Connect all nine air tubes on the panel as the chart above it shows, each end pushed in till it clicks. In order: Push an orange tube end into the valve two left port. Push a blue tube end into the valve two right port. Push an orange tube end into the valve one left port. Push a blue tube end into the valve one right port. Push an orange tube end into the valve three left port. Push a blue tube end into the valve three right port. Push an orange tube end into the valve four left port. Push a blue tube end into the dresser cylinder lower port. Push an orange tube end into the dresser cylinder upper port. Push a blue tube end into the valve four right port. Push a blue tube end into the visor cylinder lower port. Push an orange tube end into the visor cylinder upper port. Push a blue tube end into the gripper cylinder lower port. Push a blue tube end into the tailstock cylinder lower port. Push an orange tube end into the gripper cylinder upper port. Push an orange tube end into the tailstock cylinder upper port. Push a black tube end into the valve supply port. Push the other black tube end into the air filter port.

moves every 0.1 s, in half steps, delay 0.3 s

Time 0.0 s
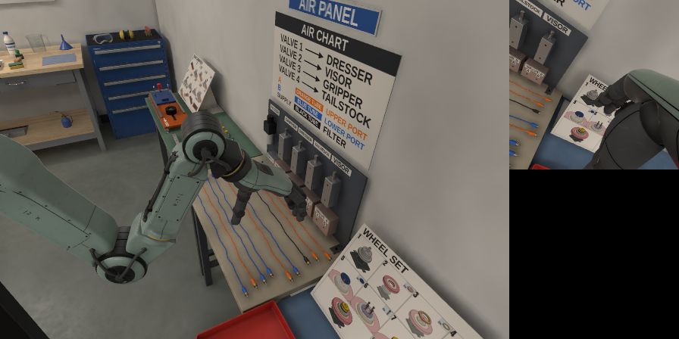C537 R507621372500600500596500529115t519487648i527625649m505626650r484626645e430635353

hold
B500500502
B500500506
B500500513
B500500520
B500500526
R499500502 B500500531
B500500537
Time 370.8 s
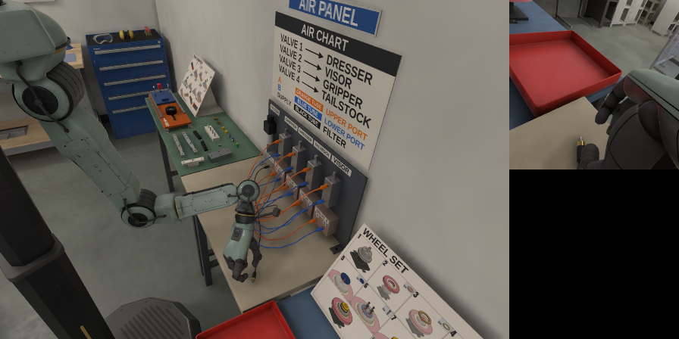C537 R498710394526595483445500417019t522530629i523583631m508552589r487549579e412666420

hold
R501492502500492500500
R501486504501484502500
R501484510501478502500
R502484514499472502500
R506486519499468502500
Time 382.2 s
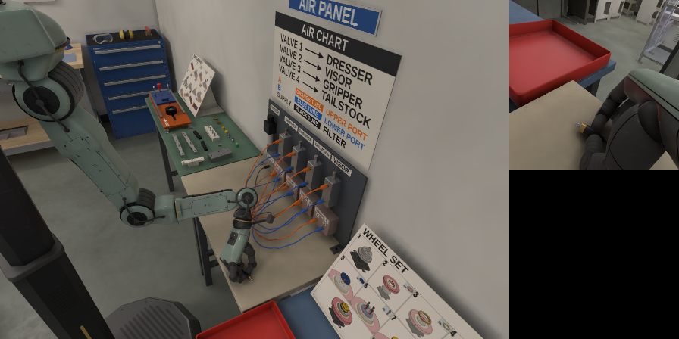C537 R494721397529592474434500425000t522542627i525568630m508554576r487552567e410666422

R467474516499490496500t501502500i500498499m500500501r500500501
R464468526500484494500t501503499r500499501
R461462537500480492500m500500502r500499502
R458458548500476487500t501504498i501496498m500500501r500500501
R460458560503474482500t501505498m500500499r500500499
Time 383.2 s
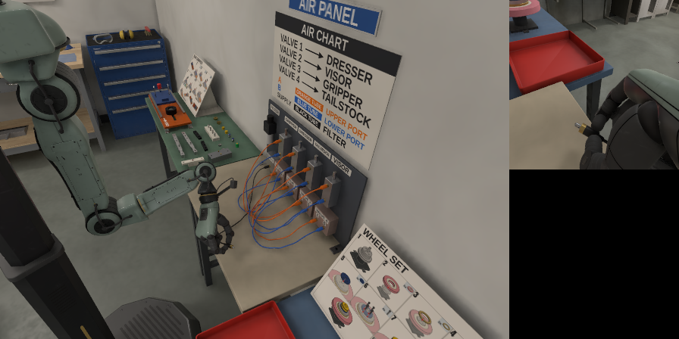C537 R477703418553584488463510408000t522542628i525568630m508554576r487551568e381670415

R491474580501476475500
R494476583499474475500
R497476587495474476500
R500476590493476477500
R503476593490476480500
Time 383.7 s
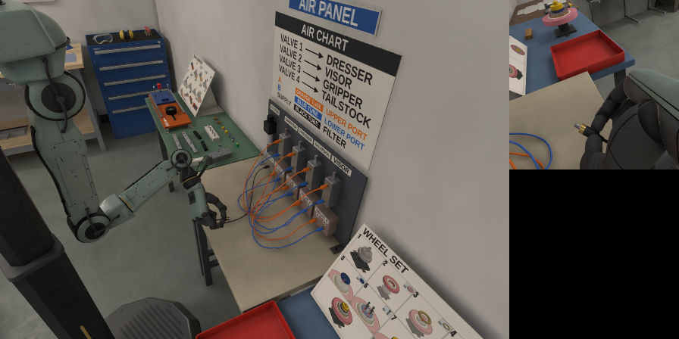C537 R475695438572570501486516402000t522542628i525567630m508554576r487551568e376670410

R504476595487474485500
R508476596483474493500
R510476595480474498500
R512474595478474503500
R514476594478476509500
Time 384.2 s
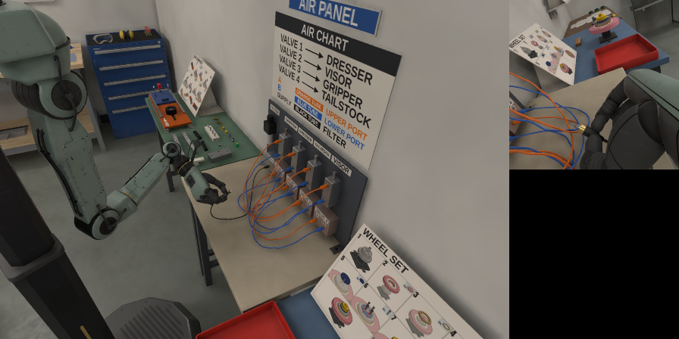C537 R476687466581557512513503401000t522542628i525567630m508554576r487551568e382670415

R518476593479480515500t502506498i501495497m500500499r500501499
R520476592481484518500t502505498i501495498
R521476592482488524500t502506498
R523474591485494527500
R527474588487498527500i501494497
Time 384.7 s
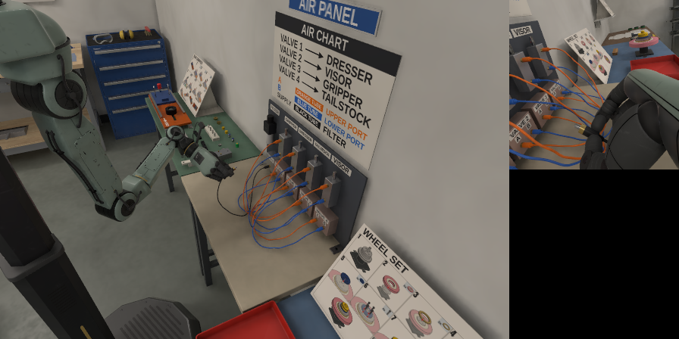C537 R480680492572568515533485407000t522542628i525567630m508554576r487552567e391668435

R528474586489498526500t501507497i501493496
R531474582491498526500
R533474582490500524500t502508497
R536472579491500519500
R542470575494498516500
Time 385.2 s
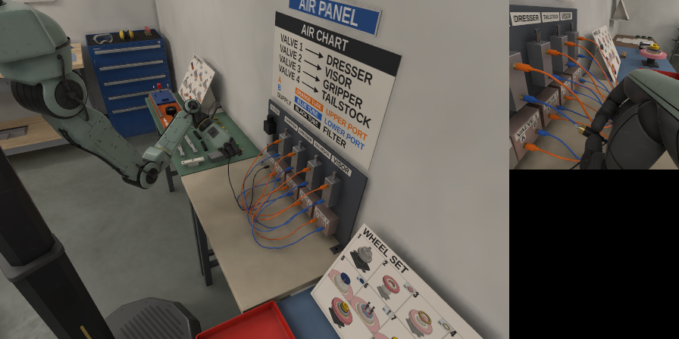C537 R486675514554584508539483410000t522542628i525567631m508554575r487552567e402659458

R540472563495498512500
R538474551498500507500
R530480537501500504500
R522486523
R509494510t502507498
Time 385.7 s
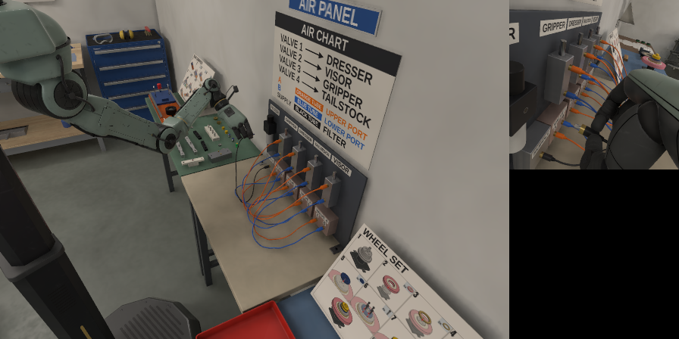C537 R497667535541591500541482411000t522542628i525567631m508554575r487552567e418635485

Rt502504499i501496498
R500500500t502503499m500500501r500499501
Rm500500502r500499502
R500500500500498500500t501504498r500499502
Rm500500502
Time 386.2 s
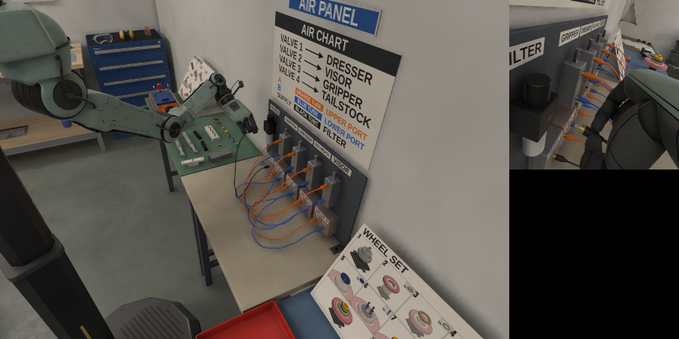C537 R500666538540592501542483411000t523542629i525568631m508554576r487552567e420631488

R502498501t501506498i500495498r500500501
R510498505499498502500t502509496i501493496
R517500509497494505500i501492496m500500499r500500499
R522502512497492505500m500500498
R522500512499492502500r500501498
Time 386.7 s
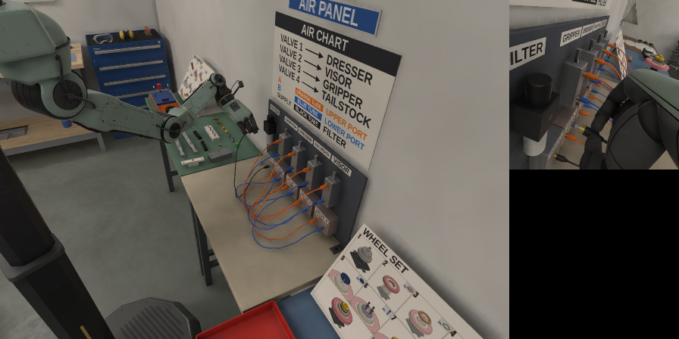C537 R500666538540592501543483411000t523542629i524568631m508554578r487551569e420631487

R517500509
R512500507501498502500
R510498505
R507498504
R507500504
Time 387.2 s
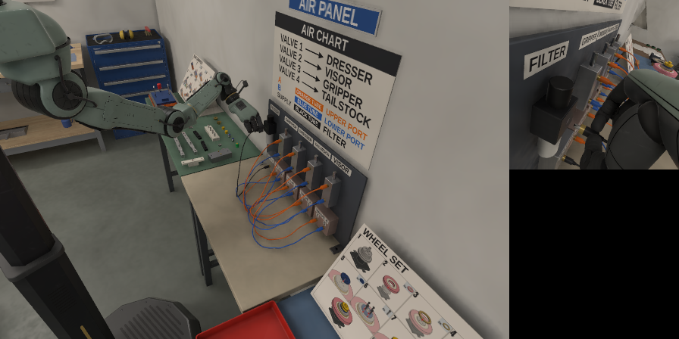C537 R506666541536593502548483414000t523543628i524567631m508554576r487552567e424626490

R509500503
R509500502
R507500502
R507500504t502510496i502490495
R510500505t502511495i502488494
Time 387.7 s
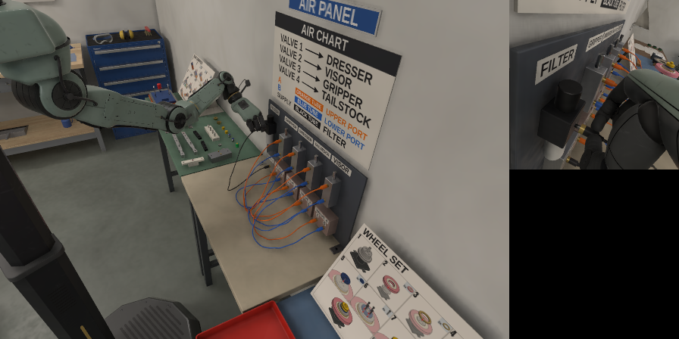C537 R508666542536593502548483414000t523543628i524568631m508554576r487552567e426623491

R515500508t503513494i503487492
R517500509t504515493i503485491
R517498509t504516492i503484490
R519498513t505516491i502482488
hold
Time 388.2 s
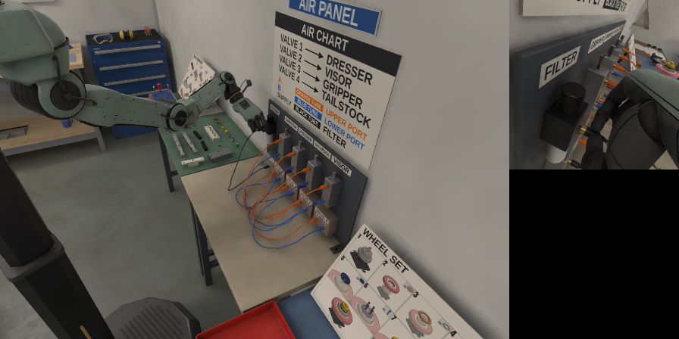C537 R509666542536593501548483414000t521544628i526568631m508554576r487552567e427621492

R511502507t505516491i503483489
R503502503
R501502502
R501502502
hold
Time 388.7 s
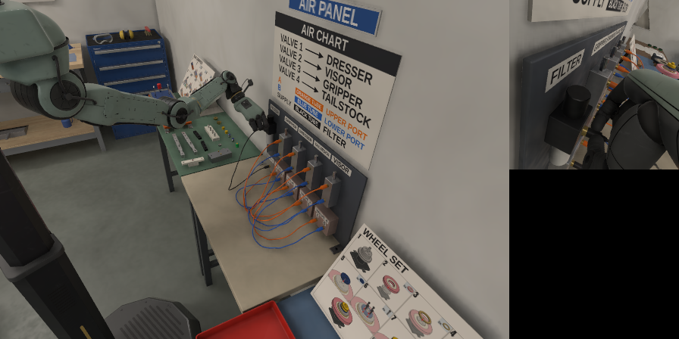C537 R510666543537593502548483414000t520544628i524568631m508554576r487552567e428619493

R499500504
hold
Rt502510495i502489494
Rt500502499i500498499
Rt500499500i500501500
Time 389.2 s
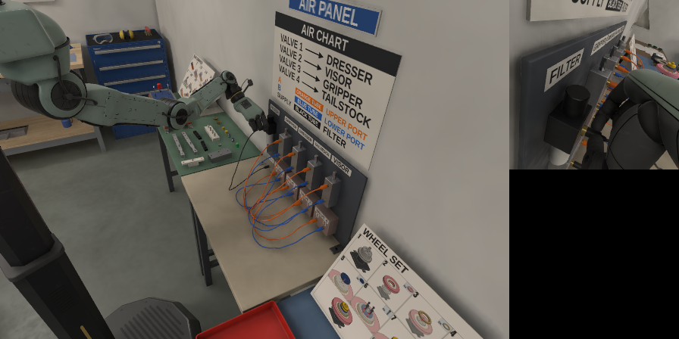C537 R510666543536593502548483414000t521544628i524568631m508554576r487552567e428620492

R501502502
Rt500499500
Rt500499500i500501500
Rt500495500i499504499
Rt501491501i499510499m500499505r500498505
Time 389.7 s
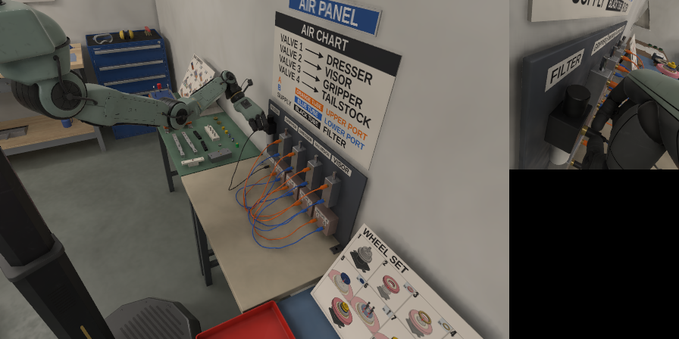C537 R510666543536593502548483414001t520542628i524570631m508554576r487552567e427620492

R502500499t502489502i499512499m500500507r500499506
Rt502490501i499510500m500500507r500499506
Rt501495500m499500507r500499506
Rm499499506r500498505
R498498501r500499504
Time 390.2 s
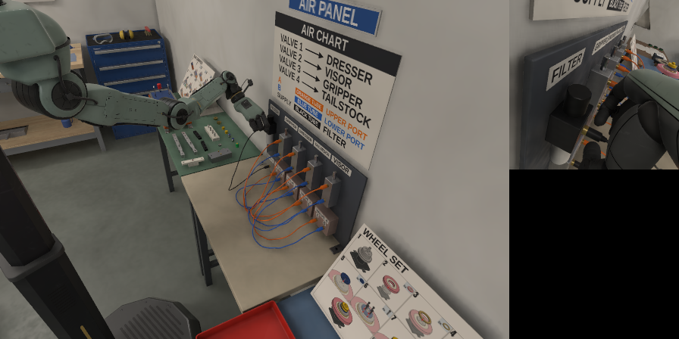C537 R510666543536593502548483414019t522530630i523582630m508553583r487550573e428620492

R496496499m500500502r500499503
R491492498
R486486496499500498500
R484480494501500496500
R481478491504500493500
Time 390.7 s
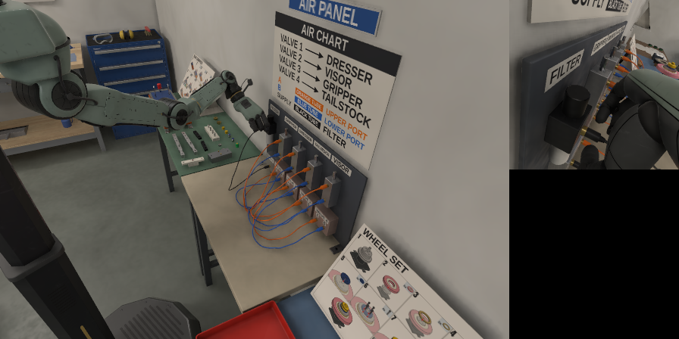C537 R510665543536593502548483414021t522528629i523584630m508552589r487548579e427621492

R476476489505500488500
R471474488507500481500
R469470486510500478500
R465470481510502478500
R463470480510502478500
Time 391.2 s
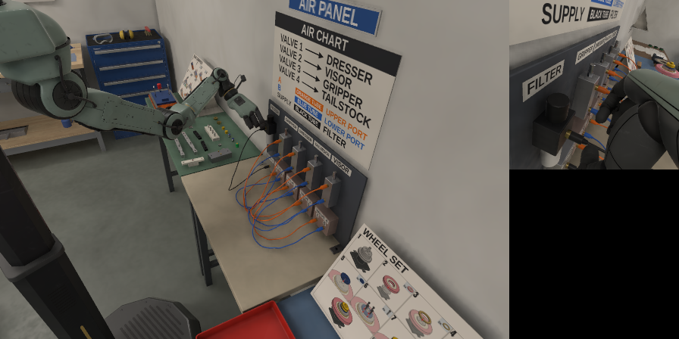C537 R505659541543590505547482414021t522528629i523584630m508553589r487548580e423628489

R463472482508502479500
R466476483507500481500
R471482486505500488500
R476486489
R481492493499502498500
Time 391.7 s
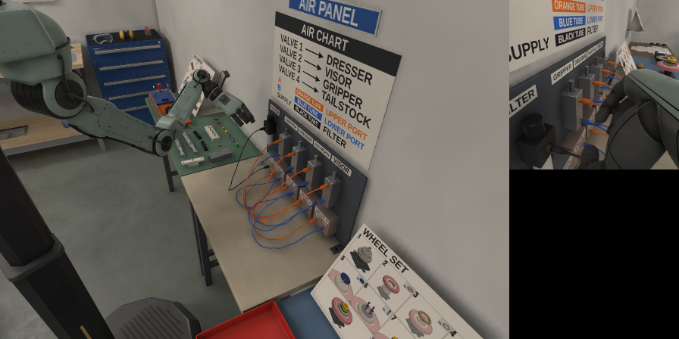C537 R495650537560579513543482412021t522528629i523584630m508553589r487548580e412641481

R491496497
R498498499
R500500500500500500500
R500500500
hold
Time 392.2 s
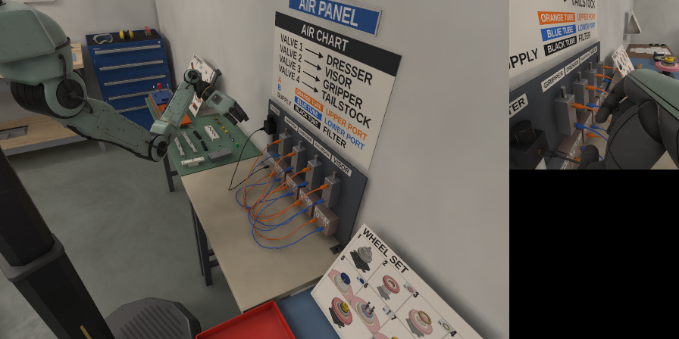C537 R490647535563576514542481411021t522528629i523584630m508553589r487548580e408645478

hold
hold
R499500498
hold
R501500498
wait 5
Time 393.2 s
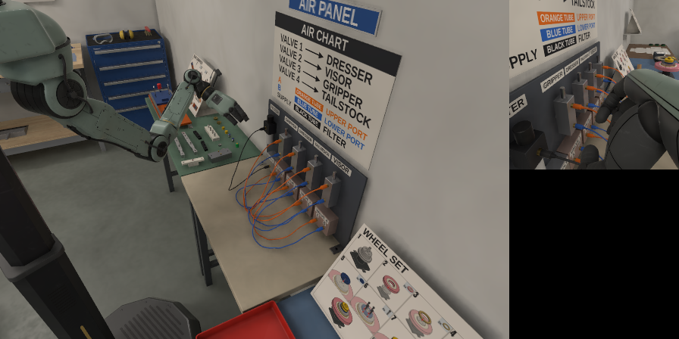C537 R490647534563576514542481411021t522528629i523584630m508553589r487548580e408645478

hold
hold
hold
hold
hold
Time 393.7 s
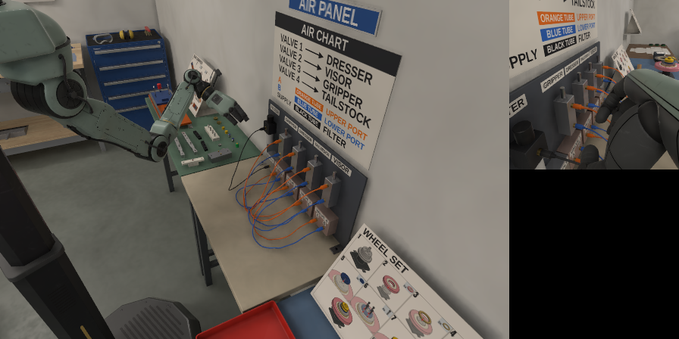C537 R490647534563576514542481411021t522528629i523584630m508553589r487548580e408645478

hold
